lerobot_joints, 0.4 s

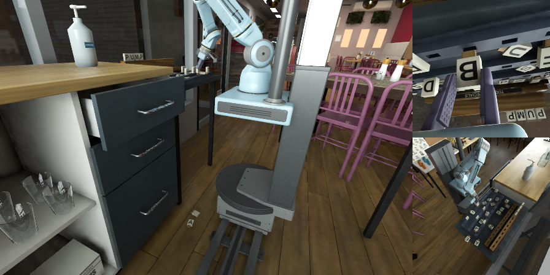R joints -31 42 -74 139 -69 -63 81, 435 -129 876, 42 4 -90, -9 100 -1, 31. Torso joints 453. Base. Camera -127 988 982, 37 -83 -42, -91 -42 3
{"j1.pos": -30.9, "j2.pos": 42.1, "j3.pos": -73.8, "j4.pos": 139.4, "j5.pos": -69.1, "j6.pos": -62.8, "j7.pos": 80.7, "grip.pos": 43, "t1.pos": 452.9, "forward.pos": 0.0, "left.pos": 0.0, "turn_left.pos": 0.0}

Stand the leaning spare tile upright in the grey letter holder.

{"j1.pos": -30.1, "j2.pos": 42.8, "j3.pos": -72.7, "j4.pos": 139.9, "j5.pos": -67.4, "j6.pos": -62.9, "j7.pos": 79.3, "grip.pos": 29, "t1.pos": 452.9, "forward.pos": 0.0, "left.pos": 0.0, "turn_left.pos": 0.0}
